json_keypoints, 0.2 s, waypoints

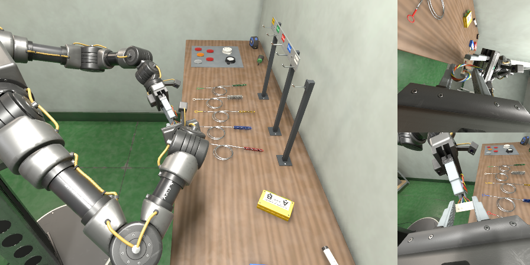R 480 -286 950, 37 82 -44, 93 -36 11, 39. L 489 -251 952, -15 -91 -38, -24 -34 91, 40. Camera 94 -852 1534, 48 56 -67, 77 -64 2
{"right": {"points": [435.8, -384.0, 1003.0, 453.0, -275.2, 946.9, 507.9, -296.5, 953.6]}, "left": {"points": [507.2, -141.9, 998.0, 481.4, -261.3, 979.3, 495.9, -241.1, 925.1]}}

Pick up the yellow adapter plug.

{"right": {"points": [435.8, -384.2, 1002.9, 471.1, -282.4, 949.0, 489.6, -289.6, 951.3]}, "left": {"points": [505.4, -156.4, 993.5, 478.7, -275.7, 974.7, 493.3, -255.5, 920.6]}}
